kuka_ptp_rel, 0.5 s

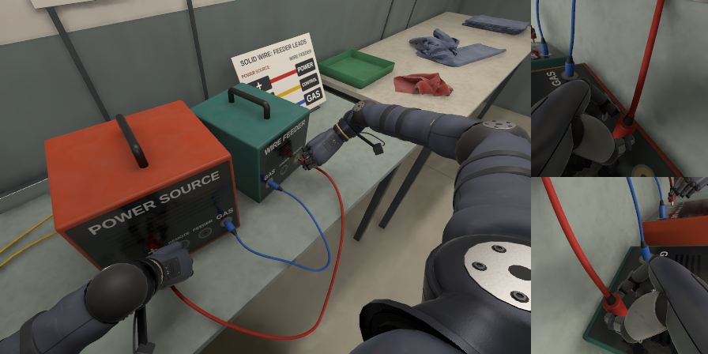R joints 67 69 -86 62 -41 66 32, 553 -469 66, 57 10 -81, -32 94 -10, 10, tips 16 29 124, 16 63 125, 6 45 63, -10 43 56, -22 42 51. L joints 47 29 -75 123 26 -79 -22, 440 24 65, 60 29 -75, -2 94 34, 9, tips 16 -30 124, 15 -64 125, 7 -45 63, -10 -43 56, -22 -41 51. Torso joints 697. Base. Head -31 46. Camera 119 -42 610, 60 -36 -72, -52 -85 0

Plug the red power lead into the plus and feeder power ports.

R: PTP_REL {A1 -1.10, A2 -0.13, A3 0.75, A4 -0.31, A5 1.58, A6 -1.30, A7 -1.61}
R: GRIP(0.0)
L: PTP_REL {A1 0.63, A2 0.91, A3 0.31, A4 -0.50, A5 2.38, A6 1.81, A7 -2.36}
L: GRIP(0.0)
